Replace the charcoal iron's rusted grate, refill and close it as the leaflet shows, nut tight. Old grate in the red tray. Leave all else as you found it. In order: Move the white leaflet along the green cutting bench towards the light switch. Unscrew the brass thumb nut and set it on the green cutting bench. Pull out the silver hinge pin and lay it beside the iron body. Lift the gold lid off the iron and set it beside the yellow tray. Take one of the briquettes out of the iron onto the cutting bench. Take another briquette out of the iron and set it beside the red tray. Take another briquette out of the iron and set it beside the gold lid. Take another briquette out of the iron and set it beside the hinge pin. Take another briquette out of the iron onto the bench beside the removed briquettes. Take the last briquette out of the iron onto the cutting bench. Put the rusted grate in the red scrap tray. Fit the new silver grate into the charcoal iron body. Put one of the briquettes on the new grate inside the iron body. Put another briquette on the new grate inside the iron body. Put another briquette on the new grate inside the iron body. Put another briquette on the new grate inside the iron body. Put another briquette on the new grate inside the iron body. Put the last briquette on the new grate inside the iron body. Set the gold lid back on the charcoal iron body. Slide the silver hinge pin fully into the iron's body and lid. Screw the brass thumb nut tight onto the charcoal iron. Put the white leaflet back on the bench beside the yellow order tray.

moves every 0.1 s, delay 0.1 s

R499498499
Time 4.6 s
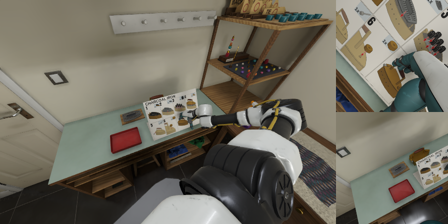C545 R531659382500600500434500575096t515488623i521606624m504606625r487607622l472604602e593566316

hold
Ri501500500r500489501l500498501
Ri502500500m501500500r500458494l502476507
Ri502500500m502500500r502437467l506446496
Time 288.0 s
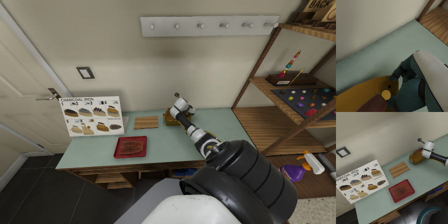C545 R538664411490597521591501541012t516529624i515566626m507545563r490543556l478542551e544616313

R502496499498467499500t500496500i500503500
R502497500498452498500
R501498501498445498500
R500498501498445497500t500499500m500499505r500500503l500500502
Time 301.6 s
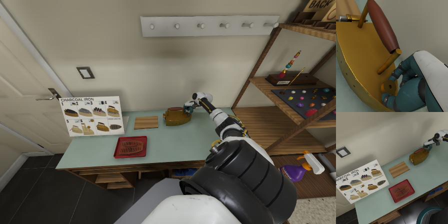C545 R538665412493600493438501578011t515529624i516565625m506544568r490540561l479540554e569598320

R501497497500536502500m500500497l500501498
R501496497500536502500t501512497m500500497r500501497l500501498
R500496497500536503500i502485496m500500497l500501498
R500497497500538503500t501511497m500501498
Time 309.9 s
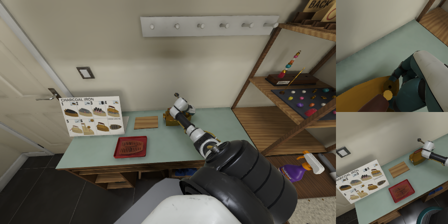C545 R538665412491597521591500541013t515528624i515566625m507545563r490543556l478542551e543616314

R502497500499469499500t500497500i500503500
R502499499497453498500i500502500
R502498500497446497500
R501499500498445497500m500500501r500499501l500500501
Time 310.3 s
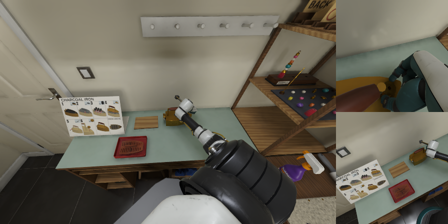C545 R539664413485598511560500580017t515525624i515569625m507545563r490543556l478542551e558614310

R500499501499447497500t500499500i500501500m500499505r500498504l501498502
R498499500499451497500l501498502
R498498500500456497500t500499500m500499506r500500504l500499502
R499498500500460498500m500500502r500500504l500501504
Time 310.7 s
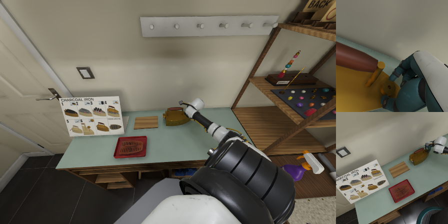C545 R538665413486599500500500600018t515524624i515570625m507544568r490541560l478540554e570605311

R499498500501463498500m500500502l500499505
R499498500501465498500m499500502
R499498500501465497500r500500502l501499503
R499498500501465498500m500500502r500500502
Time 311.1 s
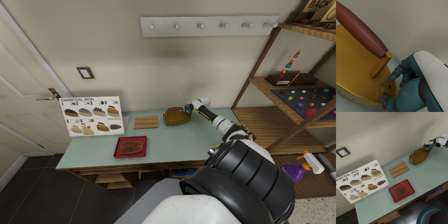C545 R538665413491599495454500589018t515524624i515570625m506544571r490541563l478539559e571600317

R498498499501464498500m500500502
R498498499502464498500m500500502r500499501
R497498499502464498500m500500502r500499501
R497498498502473499500m500500502
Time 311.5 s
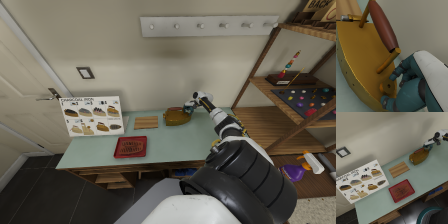C545 R539665413496600494420500559018t515524624i515570625m506544573r490541565l479539560e561596326

R497497497
hold
hold
hold
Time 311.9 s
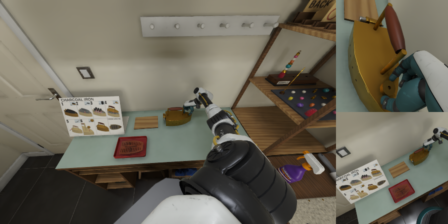C545 R538665413496600494413500549018t515524624i515570625m506543574r490540566l479539560e557595329

hold
hold
R499499497
hold
hold
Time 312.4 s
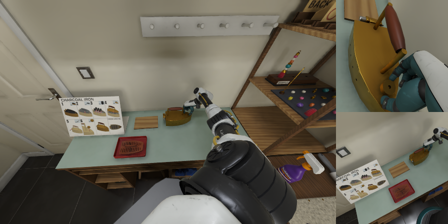C545 R538665413497600494413500549018t515524624i515570625m506543574r490540566l479539560e557595329

hold
Rt500505500i500495500
hold
Ri500495500
Rt501506498i501493498
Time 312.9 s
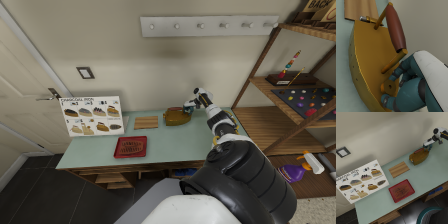C545 R538665413497600494413500549012t515528624i515566625m506544573r490540565l479539559e557595329

Rt501515496i502484495m500500497r500500498l500500498
Rt502521493i503479492r500500497l501500497
R499497498500504500500m500500497
R500497497499515501500i503481494m500500497r500500497l501501497
R500497497498527501500t502513497i502488497m500500497r500500497
R500497496498533502500t502510498i502491498m500500497l500500498
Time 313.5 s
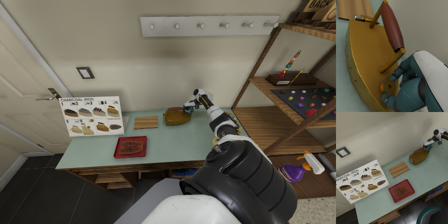C545 R538665413495600493422500563011t514529624i515565625m506544569r490540561l479540555e563597324

R500497497499535502500t503511497i502488497m500500497r500501497l500500498
R499497497499536502500t503513497i502486496m500500497l500500498
R499497498499536502500t504514496i502484495m500500497r500501497l500501498
R499497498499536503500t504515496i502483495m500500497l500501498
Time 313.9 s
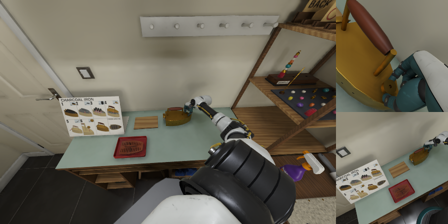C545 R538665412490599495458501591011t513529624i515566625m507544565r490541558l479540553e571600316

R499497498500537503500t504516495i502482494m500501498r500501498
R499497497500539503500i503483495m500501498l500501499
R499497497500541502500t505515496i503484495r500501499l500501499
R499497498501544502500
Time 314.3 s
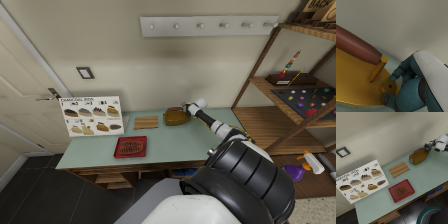C545 R538665412484599501507500600011t513529624i516566625m507545563r490542556l478541551e570606310

R499497498501547503500
R498497497502549503500
R498496497502549502500
R498496498502549502500
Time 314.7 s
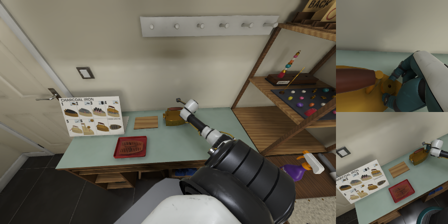C545 R538665412484598512563500577011t514529624i516566625m507545563r490542556l478542551e558614309

R497496498502547502500
R497496498502534501500
R498496499501518499500
R499496499t504513496i502485495r499501500
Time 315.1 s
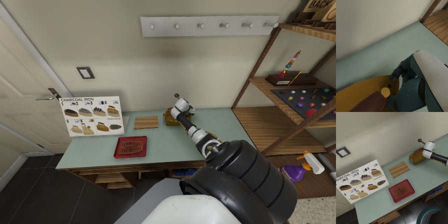C545 R538665412490597521591500542012t514529624i516566625m507545563r490542556l478542551e545616313

hold
R499496499500500500500
Rt502509498i501491498
R499496499500499500500t500502500i500499500
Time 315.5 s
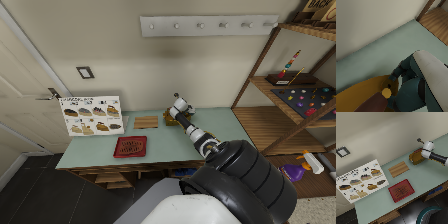C545 R538665412491597520591500541012t515529624i516566625m507545563r490543556l478542551e543616313

R500496499500491500500t500498500i500502500
R501497500499473499500t500496500i500503500
R502498500498456498500
R502499500497447497500
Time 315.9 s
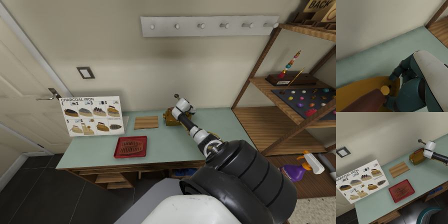C545 R538665412487598516575500566017t514525624i515570626m507545563r490543556l478542551e553615311

R501499500497446497500t500498500m500499504r500500502l500499503
R500498501498447497500t501499500m500499506r501498506
R499498501499450497500t501499500m500500506r500499503l501498506
R499498501500455497500m500500506r500498505l501499503
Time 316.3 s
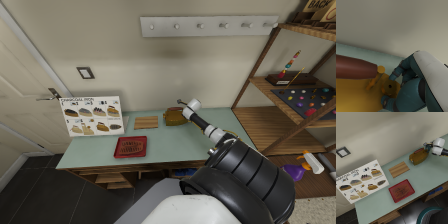C545 R538665412485599502516500599018t515524624i515570626m507544568r490542560l478540555e568608311

R499499500501460498500m500500506r500499505l500500503
R500499500501463498500m500499504l500500502
R500498500501464498500m500500502
R499498500501465498500r500500501
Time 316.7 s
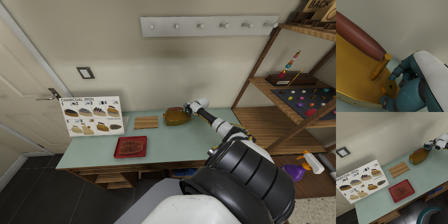C545 R538665412489599496466500594018t515524624i515570626m507543574r490541565l478540558e572601315

R498498499501465498500l501500501
R498499498501464498500
R498498499502464498500
R498498499502464498500l500499501
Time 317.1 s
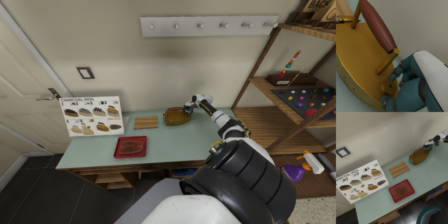C545 R538665413494600493428500569018t515524624i515570626m507543574r490540566l479540559e566597323

R497497498502471499500
R497497497
R499498497501494499500
R500498497
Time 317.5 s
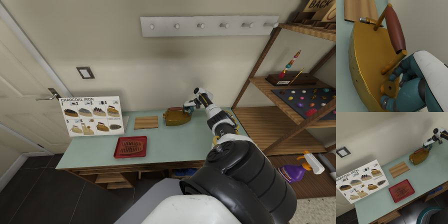C545 R538665412496600494413500549018t515524624i515570626m507543574r490540566l479539560e557595329

hold
Rt500504500i500494500
hold
hold
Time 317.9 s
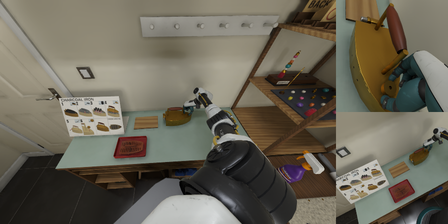C545 R538665413497600494412500548014t515526624i516566626m507543574r490540566l479539560e557595329

Rt500499500
Rt501509498i501490497m500500499r500500499l500501499
Rt502518495i503482494m500500497r500500497l501500497
R500498497500502500500t502521494i503479493l501501497
R501497498499514501500t502519494i503481493m500500497r500500497
R502497497498526501500t501519495m500500497r500500497l501500498
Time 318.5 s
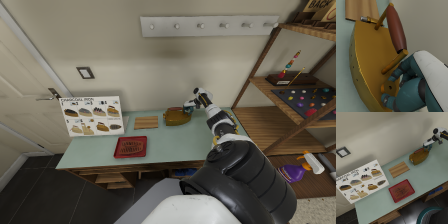C545 R538665413497600494413500550011t515528624i516563625m507544571r490540563l479540557e559596328

R502497497498534501500t501516496i502484495m500500497l500500498
R502497497499536501500t502514496i502484495m500500497r500500497l500500498
R501497497499536502500t503512497i501485496m500500497l500500498
R501497498499536502500t503509497i501487496m500500497r500501497l500501498
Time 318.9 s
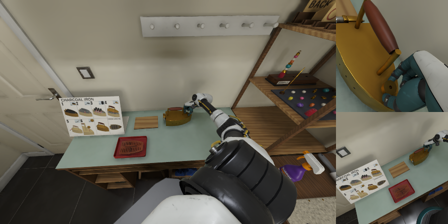C545 R538665412492600494442501581010t514529624i516565626m507544567r490540560l479540554e571599318

R501497498499536503500t503507498i501488496m500500497l500501498
R501497498500537502500t502505499i502491497r500501498l500501498
R501497497500538502500m500501498r499501499
R501497497500540502500t501508498i502488497l500501499
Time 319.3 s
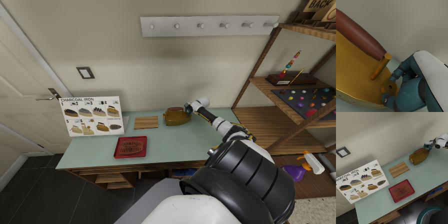C545 R538665412487599498485500599011t515528624i515565625m507544564r490541557l478541552e572604312

R500497497501543503500t502511497i502484496r500501499
R500497497501546503500t501512497i502483495r500501499
R500497496501548502500r500501499
R499497496502549502500t501510497i501486495
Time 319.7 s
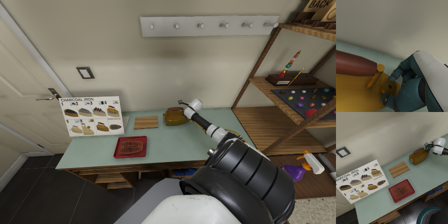C545 R538665412483598507540500592011t515529624i516565626m507545563r490542556l478542551e563612309

R499497496502550501500t501508498i501488496
R499497496502549501500t501507498i501489497
R498496496502538501500t501508498
R499496497501521500500t501510498i502487497
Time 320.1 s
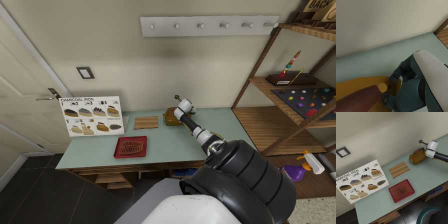C545 R538665412489598519586500551012t515528624i515565625m507545563r490543556l478542551e546616312

Ri502487496
Rt501509498
Rt500508498i501489497
R499497498t500505498i501493498
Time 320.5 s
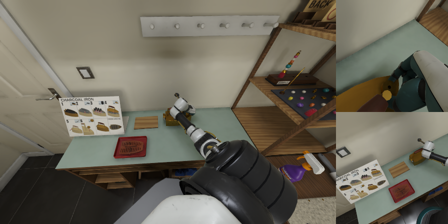C545 R538665412491597521591500540012t516528624i515564625m507545563r490543556l478542551e544616313

R499497498500499500500t500502500i500498500
R499497498499494500500t500499500i500501500
R500497498498477499500t500497500i500503500
R501498499498459498500t500495500i500504500
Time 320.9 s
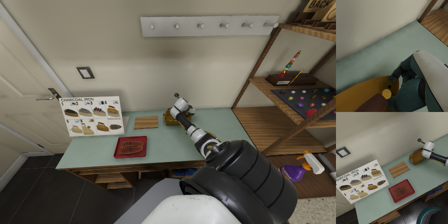C545 R538665412489598518587500550015t515527624i515568626m507545563r490543556l478542551e547616312

R502498500498448497500t500496500
R501498501498445497500
R500497501498447497500m500499502r500499502l500499501
R499498501499449497500m500499506r500500504l501498503
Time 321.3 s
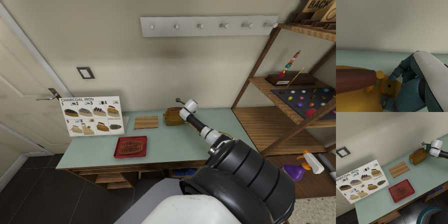C545 R538665412485599506535500594019t515523624i515570626m507544563r490542556l478542551e565610310

R499497501500454498500i500500499m500498507r500499503l501498505
R499498501500459498500m499500506r500498506l500500504
R499497501500463498500m499500504l500500503
R499498501501465498500
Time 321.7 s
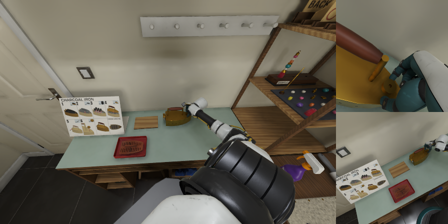C545 R538665412487599497480501598019t515523624i515570625m506543571r490540563l478540556e572603313

R499498500501464498500m500500502r500500502l500500502
R499499499501464498500m500501502r500500502
R498498499502464498500
R498498499502464498500l501500501
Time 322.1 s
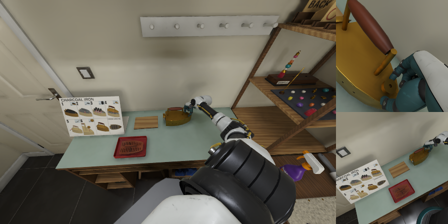C545 R538665412492599494438500579019t515523624i515570625m506544573r490540565l478540558e569598320

R498498499502464498500m500500501
R497497498502469499500
R497497497501482499500l500499501
R499497497501493499500
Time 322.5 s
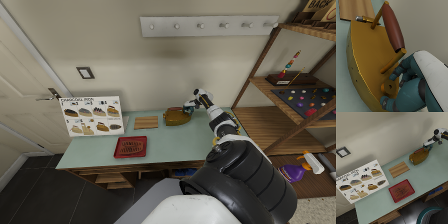C545 R538665412496600494413500550019t515523624i515570625m506543574r490540566l479540559e558595329

R500498497
hold
Rt500504500i500496500
Rt500505500
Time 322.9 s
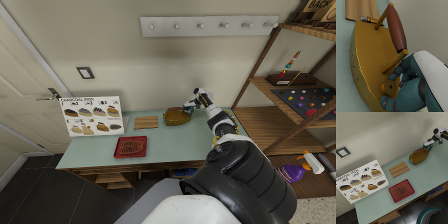C545 R538665412497600494413500549018t515524624i515570625m506543574r490540566l478539560e558595329

Ri500496500
Rt500504500i500496500
Rt500507498i501493498l500500499
Rt501519494i502482494m500500497r500501498l501500498
R500498498500502500500t502527489i504474489r500500497l501500497
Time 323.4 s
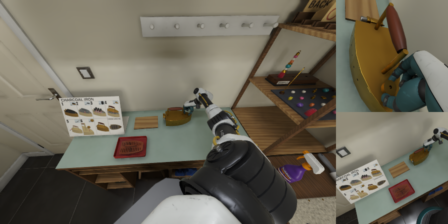C545 R538665412497600494413500549010t515529624i515565625m506543573r490540565l479539559e558595329

R501498499499513501500t503525491i504475491m500500497r500500497
R501497499499526501500m500500497r500500497l501500497
R501497498498535501500t502524492i504477492m500500497r500500497
R501498498499536502500t501521493i503479493m500500497r500500497l500501498
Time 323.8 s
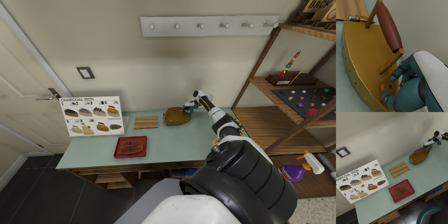C545 R538665413494600493429501570009t516530624i515565625m506544569r490540561l479539555e566598322

R501498498499536503500t501517494i503482494m500500497r500500497l500500498
R501498498499536503500t501514495i502485495m500500497l500500498
R500498498499537502500t501512496i502487496m500500497r500501498l500501498
R500498498499537502500t501511497m500500497r500501498
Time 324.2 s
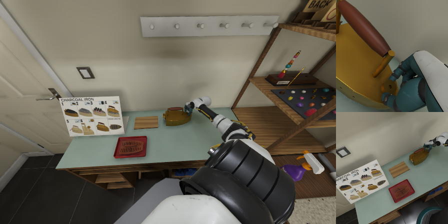C545 R538665412488599496469500595010t515529624i515565625m506544565r490540558l479540553e572601314

R500497498500538503500t501512497m500501498l500501499
R501497497500540503500t501514497i502486496r499501499l500501499
R501497497500544503500t501514496m500501499
R500497497501547503500
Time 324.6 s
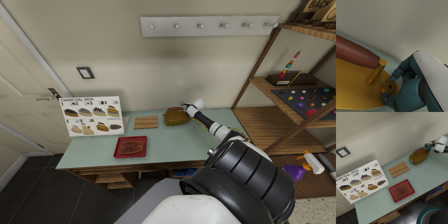C545 R538665412484599503520500598011t515530624i515565625m506545563r490541557l478541551e569608310

R500498497501548503500t500512496i502487496r500502499
R500497497502548502500
R499497497502549502500t501511497
R499497497503548501500t501513496
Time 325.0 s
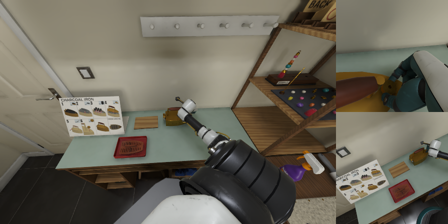C545 R538665412486598515574500568011t515529624i515565625m506545563r490543556l478541551e554615310

R499497497502536501500t501514496i502486496
R499497497501518500500
hold
hold
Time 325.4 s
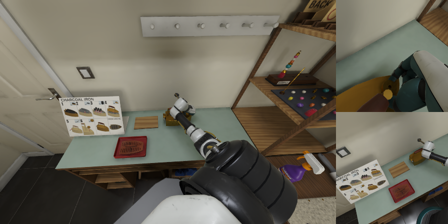C545 R538665412491597521591500540011t515529624i515565625m506545563r490543556l478541551e544616313

Rt501513496i502487496
R501497498500495500500t500506499i501494499
R501497499499479500500t500499500i500501500
R502497499498460499500t500497500i500503500
